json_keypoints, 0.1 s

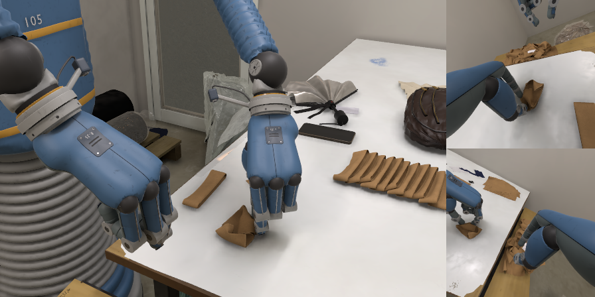R 754 -358 947, 0 14 -99, 100 0 0, 14, tips 26 47 198, 29 102 200, 11 70 120, -18 65 106. L 839 -80 825, 0 0 -100, -56 83 0, 10, tips 27 -50 196, 29 -101 198, 11 -70 106, -18 -67 95. Camera 1153 -800 1411, -43 77 -47, 87 49 0
{"right": {"points": [754.0, -375.3, 1066.2, 737.2, -358.3, 947.4, 770.8, -358.5, 947.4], "thumb": [26.3, 46.6, 198.1], "index": [28.7, 101.9, 199.9], "middle": [10.7, 70.2, 119.9], "ring": [-18.1, 64.6, 106.4]}, "left": {"points": [839.7, -79.8, 945.0, 831.2, -67.3, 825.0, 847.7, -91.9, 824.9], "thumb": [27.2, -50.2, 196.3], "index": [28.9, -101.1, 198.2], "middle": [11.2, -70.3, 106.4], "ring": [-18.3, -66.8, 94.7]}}

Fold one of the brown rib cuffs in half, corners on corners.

{"right": {"points": [754.6, -375.6, 1065.9, 737.7, -358.5, 947.1, 771.2, -358.7, 947.1], "thumb": [26.3, 46.9, 197.6], "index": [28.5, 102.5, 200.0], "middle": [10.7, 70.0, 120.0], "ring": [-18.1, 64.6, 106.5]}, "left": {"points": [837.1, -79.1, 940.4, 831.4, -70.8, 820.4, 842.5, -87.4, 820.4], "thumb": [27.3, -58.0, 195.3], "index": [29.4, -94.0, 197.1], "middle": [11.2, -71.2, 103.5], "ring": [-18.3, -68.1, 92.7]}}
